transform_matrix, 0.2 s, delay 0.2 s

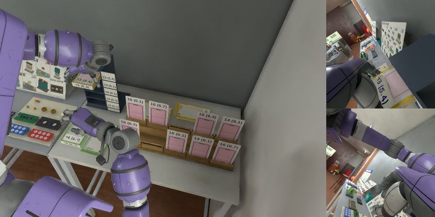R 338 80 248, 3 76 -64, 7 64 76, 24, tips 15 28 124, 24 66 126, 6 66 125, -10 40 66. L 568 202 222, 7 8 -99, 17 -98 -7, 96, tips 15 16 121, 21 -107 124, 4 -110 124, -13 -110 120. Base. Camera 12 -379 857, 64 25 -72, 40 -91 5
right matrix: -0.997 0.066 0.034 0.338 0.069 0.641 0.764 0.080 0.028 0.765 -0.644 0.248; gripper: 0.024; thumb: 0.015 0.028 0.124; index: 0.024 0.066 0.126; middle: 0.006 0.066 0.125; ring: -0.010 0.040 0.066
left matrix: 0.983 0.169 0.067 0.568 0.163 -0.983 0.080 0.202 0.079 -0.068 -0.995 0.222; gripper: 0.096; thumb: 0.015 0.016 0.121; index: 0.021 -0.107 0.124; middle: 0.004 -0.110 0.124; ring: -0.013 -0.110 0.120
base: 0.000 0.000 0.000

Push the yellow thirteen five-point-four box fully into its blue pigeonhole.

right matrix: -0.997 0.066 0.035 0.337 0.069 0.642 0.764 0.080 0.028 0.764 -0.645 0.248; thumb: 0.015 0.027 0.124; index: 0.024 0.066 0.125; ring: -0.010 0.041 0.065
left matrix: 0.956 0.184 0.230 0.526 0.170 -0.982 0.078 0.213 0.240 -0.035 -0.970 0.221; thumb: 0.015 0.017 0.120; index: 0.022 -0.111 0.122
